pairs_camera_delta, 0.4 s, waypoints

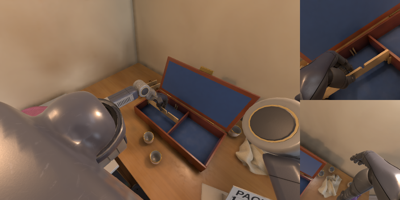R 431 -89 245, 0 68 73, 71 -52 48, 96, tips 15 -12 123, 21 106 124, 4 106 125, -13 107 122, -28 104 102. L 78 55 740, 12 77 63, -77 47 -43, 0, tips 14 -39 125, 21 -54 125, 3 -53 125, -13 -52 121, -27 -51 108. Base. Head 45 47. Camera 1431, 0 -68 -74

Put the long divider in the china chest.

R: position x=+0 y=+0 z=+0 | L: position x=+0 y=+1 z=+2 thumb thumb_x=+2 thumb_y=-32 thumb_z=-16 index index_x=-2 index_y=+19 index_z=-10 middle middle_x=+2 middle_y=+10 middle_z=-6 ring ring_x=+0 ring_y=+3 ring_z=-1 little little_x=+0 little_y=+0 little_z=+0 | base forward=+0 left=+0 turn_left=+0.0 | head pan=-0.1 tilt=+0.0
